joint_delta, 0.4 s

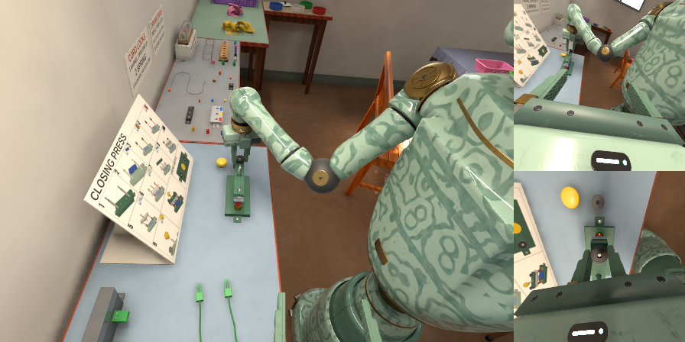R joints 45 -14 41 93 24 -149 -87, 472 -364 118, 0 0 -100, -97 -24 0, 29. L joints 18 37 0 114 154 -107 163, 358 172 315, -14 -97 -18, -99 12 10, 110. Torso joints 377. Base. Camera 503 326 738, -10 -71 -70, -99 4 10

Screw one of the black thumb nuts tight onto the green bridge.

R552451588500335600834490 B500500500
